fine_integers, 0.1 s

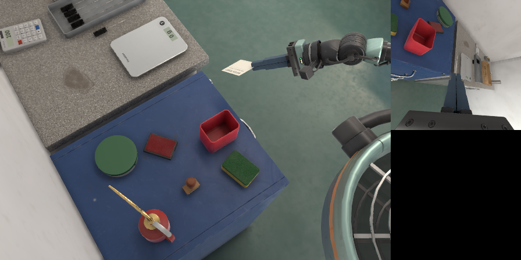R 599 39 193, 59 59 -54, 68 -2 73, 0. Camera 235 485 1020, 33 -22 -92, -55 -83 0
59885,3892,19305,16081,21102,14289,0

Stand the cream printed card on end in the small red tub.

58631,5274,22209,17745,21922,13423,0
